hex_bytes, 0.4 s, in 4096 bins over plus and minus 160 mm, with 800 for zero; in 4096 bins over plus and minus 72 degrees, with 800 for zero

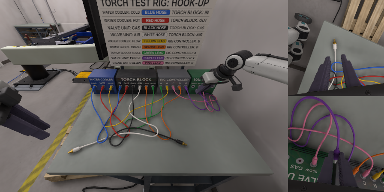R 331 388 494, -9 90 43, -98 -1 -19, 13. L -327 309 185, 17 98 10, -53 0 85, 27. Base. Head 1 41. Camera 488, 0 65 76, 100 0 0

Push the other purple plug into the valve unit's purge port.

64E77B9FB8757FE8E7FF5800800800800800800CAA800800800800800
